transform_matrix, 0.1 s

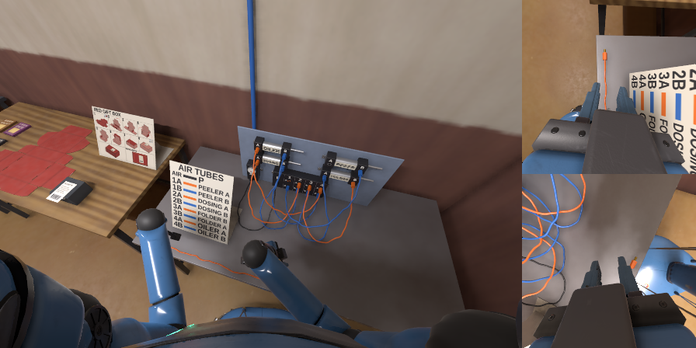R 333 -66 932, 20 -42 -89, -95 -29 -7, 31. L 408 439 966, 21 43 -88, 90 -43 0, 31. Base. Camera 107 3 1722, 62 3 -78, 4 -100 0
right matrix: 0.230 -0.953 0.196 0.333 -0.859 -0.294 -0.419 -0.066 0.457 -0.072 -0.887 0.932; gripper: 0.031
left matrix: 0.377 0.902 0.212 0.408 0.791 -0.432 0.433 0.439 0.482 0.004 -0.876 0.966; gripper: 0.031
base: 0.000 0.000 0.000

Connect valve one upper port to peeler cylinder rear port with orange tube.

right matrix: 0.097 -0.988 0.121 0.320 -0.893 -0.140 -0.428 -0.065 0.440 -0.066 -0.896 0.910
left matrix: 0.336 0.923 0.189 0.418 0.809 -0.385 0.443 0.469 0.482 0.004 -0.876 0.940
